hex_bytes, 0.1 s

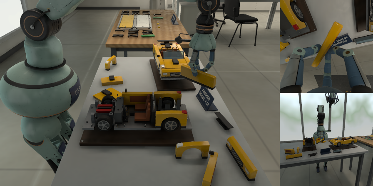R 229 376 834, 0 100 -5, 75 3 66, 13, tips 0 -24 146, 8 7 143, -3 8 144. Base. Camera 550, 0 49 87, 100 0 0

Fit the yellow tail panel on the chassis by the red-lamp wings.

71571782282A7FD9BEFFF800800800800800800800800800800800800
